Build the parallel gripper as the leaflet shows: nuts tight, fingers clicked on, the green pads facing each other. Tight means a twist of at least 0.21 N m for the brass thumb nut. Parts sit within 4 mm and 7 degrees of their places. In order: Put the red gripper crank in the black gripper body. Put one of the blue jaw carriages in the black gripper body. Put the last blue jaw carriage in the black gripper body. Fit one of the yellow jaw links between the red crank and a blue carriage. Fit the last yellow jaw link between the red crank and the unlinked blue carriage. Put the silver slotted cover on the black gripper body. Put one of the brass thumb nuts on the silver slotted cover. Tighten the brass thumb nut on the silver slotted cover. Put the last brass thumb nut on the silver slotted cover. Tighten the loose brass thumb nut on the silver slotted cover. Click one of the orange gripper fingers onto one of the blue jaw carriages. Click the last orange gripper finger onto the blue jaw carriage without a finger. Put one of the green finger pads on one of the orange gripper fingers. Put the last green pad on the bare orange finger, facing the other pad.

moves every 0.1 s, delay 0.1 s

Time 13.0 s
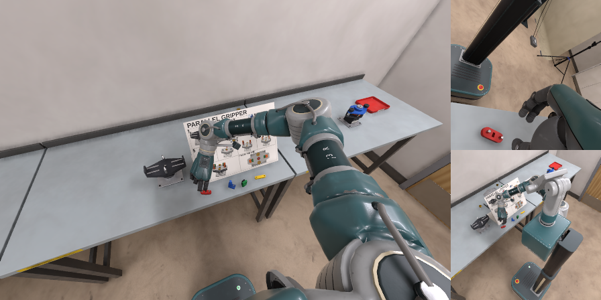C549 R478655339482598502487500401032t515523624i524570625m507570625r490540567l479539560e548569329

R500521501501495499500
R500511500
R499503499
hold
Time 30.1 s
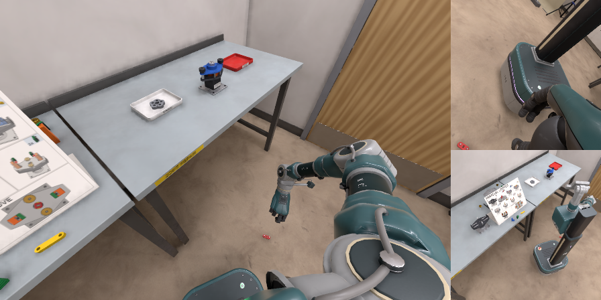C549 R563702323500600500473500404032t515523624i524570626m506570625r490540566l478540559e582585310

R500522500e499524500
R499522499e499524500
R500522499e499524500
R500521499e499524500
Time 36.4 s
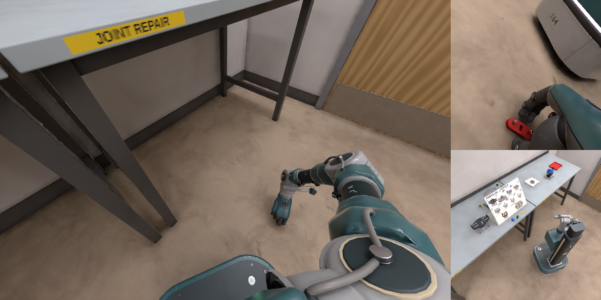C549 R567711322500600500465500406032t515523624i524570626m506570625r490540566l478540559e579593308

R501499501
hold
R500500501
hold
hold
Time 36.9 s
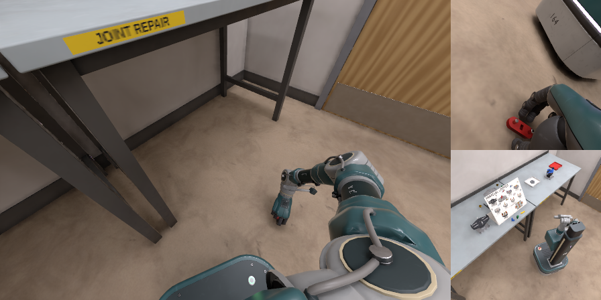C549 R568711323500600501465501406032t515523624i524570626m506570625r490540566l478540559e579593308

hold
R500501499
R500503499
R500504500
R500504500
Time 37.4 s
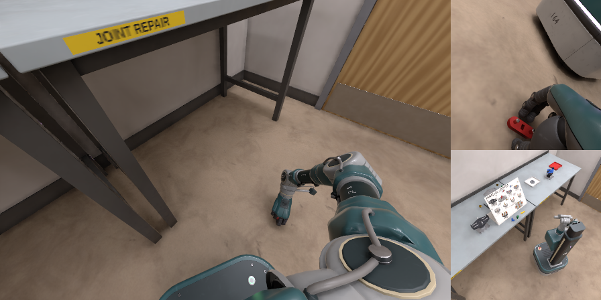C549 R568712322500600500465500406032t515523624i524570626m506570625r490540566l478540559e579594308

R500499500
hold
hold
hold
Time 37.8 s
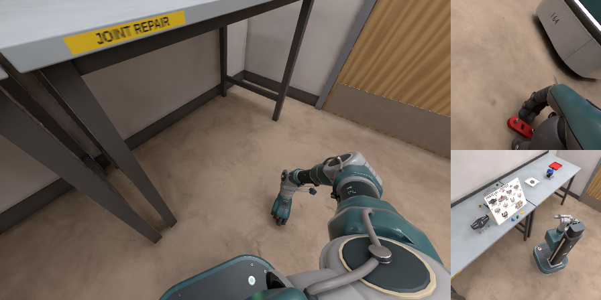C549 R568712322500600500465500406032t515523624i524570626m506570625r490540566l478540559e579594308

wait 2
Rt500505500i500494500m500495500
hold
Rt500505500i500493500m500495500
Rt500504500i500494500m500495500
Rt500504500i500494500m500495500
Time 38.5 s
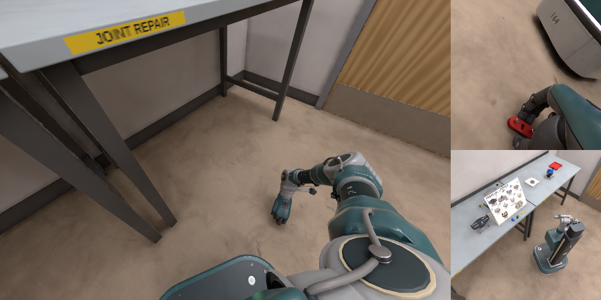C549 R568712323500600500465501406022t515528624i524565626m506565625r490540566l478540559e579594308

Rt500504500i500493499m500495500
R500500500t499500500i500492499m500494500
Rt500504499i499497499m500498499
Rt501511497i498496498m500497498r500500498l501500499
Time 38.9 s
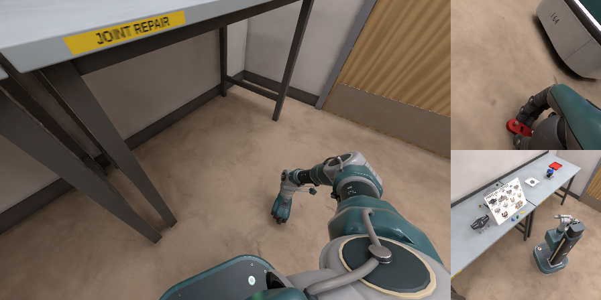C549 R568712322500600500465500406015t515530625i524560626m507561626r490540566l478540559e579594308

Rt502517495i498495498m499496497r500500497l501500497
Ri499493498m499495497r500500497
R499500500t502515495m499494497r500500497l501500498
Ri499492497r500500497l500500498
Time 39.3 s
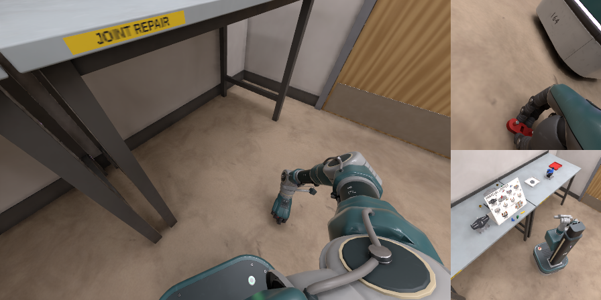C549 R568712323500600501465501406013t515531624i524559626m506560625r490540563l479540557e579594308

R500501499r500500497l500500498
Rr500500497l500500498
R500500500
Rt502515496r500501497l500501498
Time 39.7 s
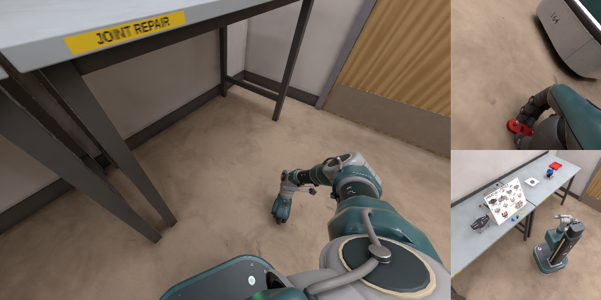C549 R567712322500600500465500406013t515531624i524559625m506560625r490540559l479540554e579594308

hold
hold
Rr499501499l500501499
hold
hold
Rr500502499
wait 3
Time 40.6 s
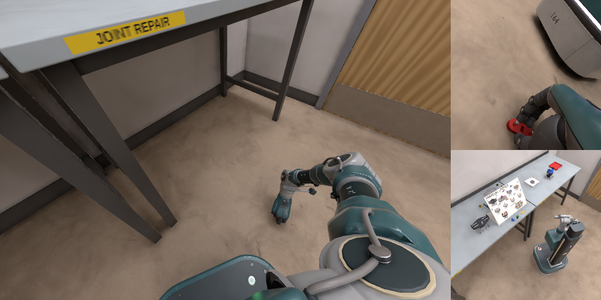C549 R567712323500600500465500406013t515531624i524559625m506560625r490543556l478542551e579594308

R500498500
R500494500e498496500
R500489500e497492500
R500485500e497488499
R500483499e498486499
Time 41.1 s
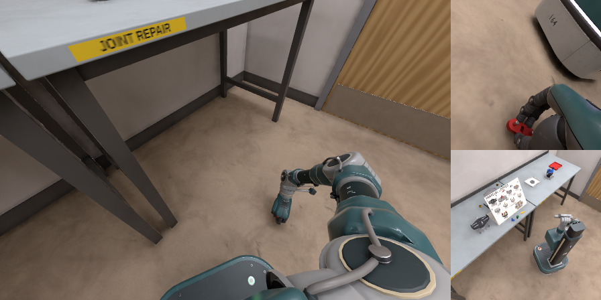C549 R567712323500600500465500406013t515531624i524559625m506560625r490543556l478542551e578595308

R500480499e499482500
R499476500e500479500
R500473500e501476500
R500470500e502473501
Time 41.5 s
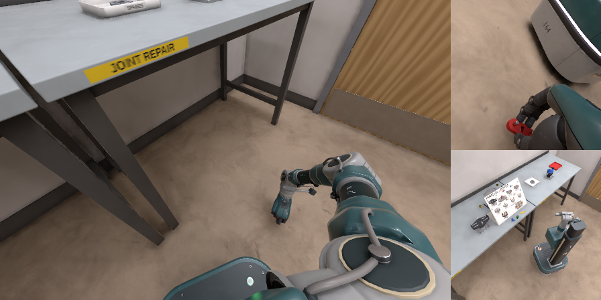C549 R567712322500600501465501406013t515531624i524559625m506560625r490543556l478542551e578595308

R500471500e502474501
R500475500e500477500
R500476499e499479500
R500476499e498479500
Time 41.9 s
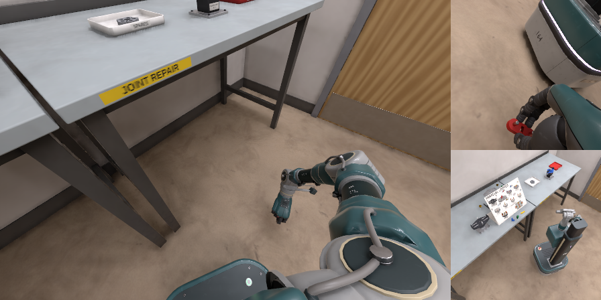C549 R567711323500600501465501406013t515531624i524559625m506560625r490543556l478542551e580594308

R500474500e499477500
R500475500e499478500
R500475500e499478500
R500476499e499478500
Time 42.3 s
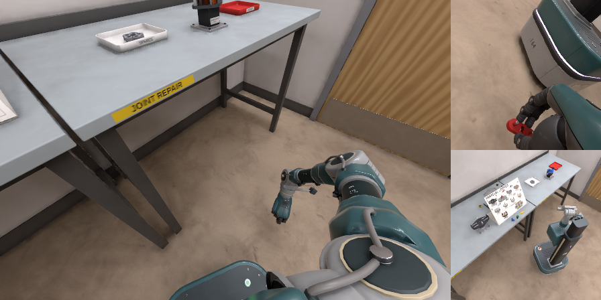C549 R567710322500600500465500406013t515531624i524559625m506560625r490543556l478542551e580594308

R500477499e498480500
R500476500e498479500
R499475500e499478500
R500476500e499479500
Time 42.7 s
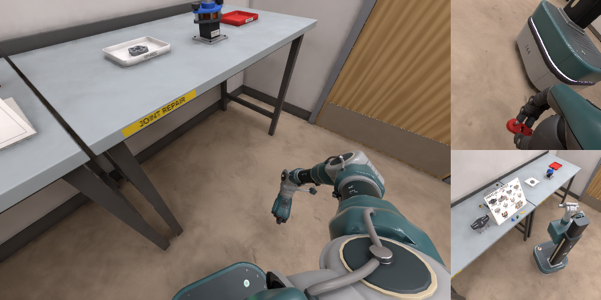C549 R567711322500600500465500406013t515531624i524559625m506560625r490543556l478542551e579594308

R500476499e499479500
R500477499e498479500
R500475500e499478500
R499475500e499478500
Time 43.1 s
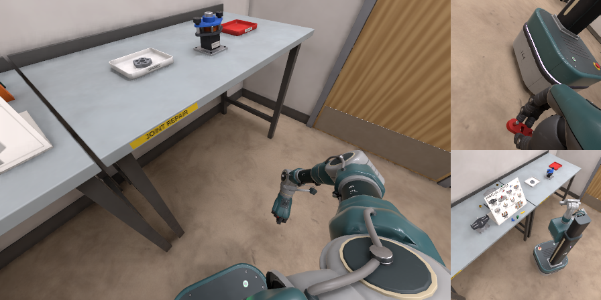C549 R567711322500600501465501406013t515531624i524559625m506560625r490543556l478542551e579593308

R500476499e499479500
R500476499e499479500
R500475499e499478500
R499474500e499477500
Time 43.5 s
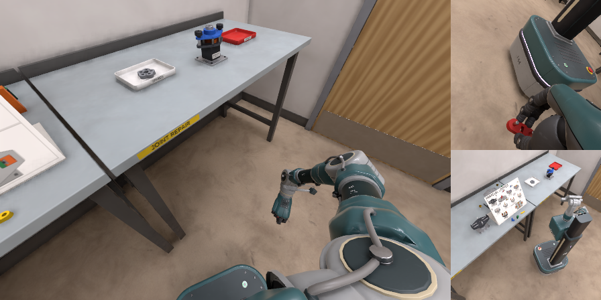C549 R567711322500600500465500406013t515531624i524559625m506560625r490543556l478542551e579594308

R500475500e499478500
R500476499e499479500
R500477499e499479500
R500477499e499480500
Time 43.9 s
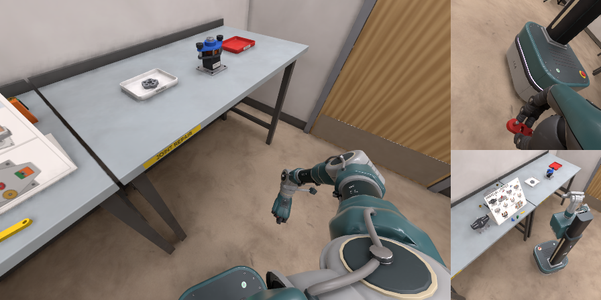C549 R567710322500600500465500406013t515531624i524559625m506560625r490543556l478542551e580594308

R499477500e498480500
R499476499e498479500
R499476499e498479500
R500475499e499478500
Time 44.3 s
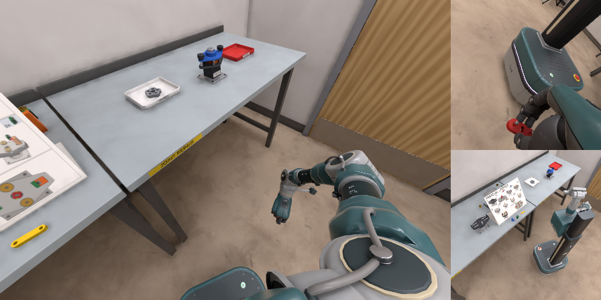C549 R567711322500600500465500406013t515531624i524559625m506560625r490543556l478542551e579594308

R500475500t502516495i498492498m500494498e499478500
R500476499e499479500
R500476499e499479500
R500477499e498480500
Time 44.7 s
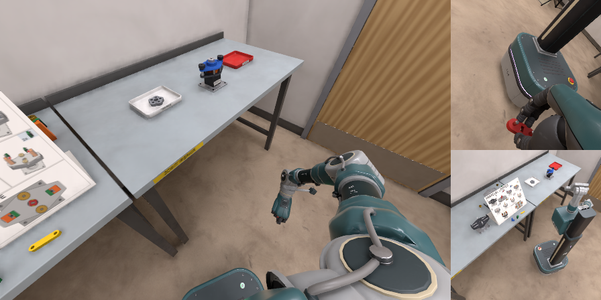C549 R567711322500600500465500406013t515532624i524560626m506560625r490543556l478542551e579594308

R500479500e496482500
R500483499e494486499
R499486499e496489499
R499490499e498492500
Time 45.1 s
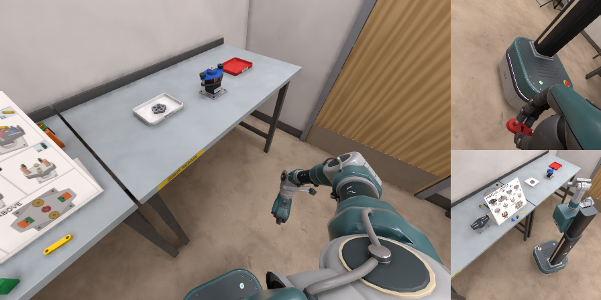C549 R567712322500600500465500406013t515532624i524560626m506560625r490543556l478542551e578594307

R499493500e499496501
hold
hold
hold
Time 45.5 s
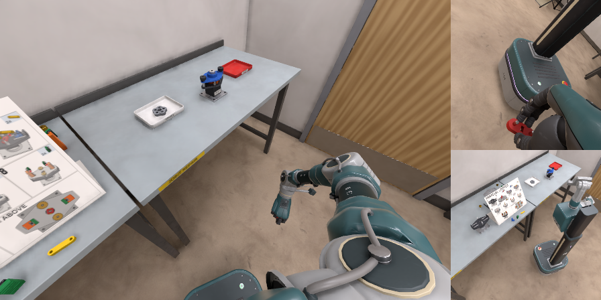C549 R567712322500600500465500406013t515532624i524560626m506560625r490543556l478542551e578594307

R500498499
R500496499
R500491499e499494500
R500486499e498489500
R499481499e497485500
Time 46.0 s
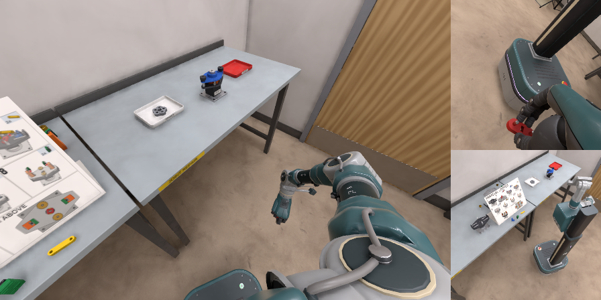C549 R567712322500600501465501406013t515532624i524560626m506560625r490543556l478542551e578594307

R499478499e498481500
R500473499e500477500
R500470499e503473500
R500469499e503473500
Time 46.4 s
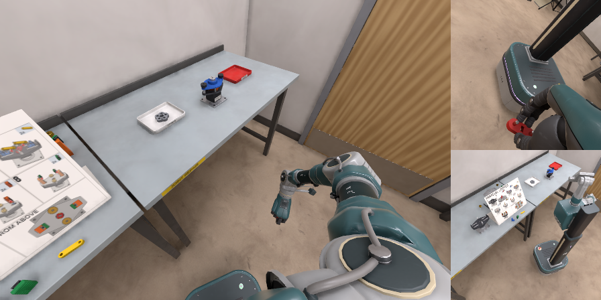C549 R567712322500600500465500406013t515532624i524560626m506560625r490543556l478542551e578593307

R499473499e500476500
R500474499e499477500
R500475499e498478500
R500475499e499478500
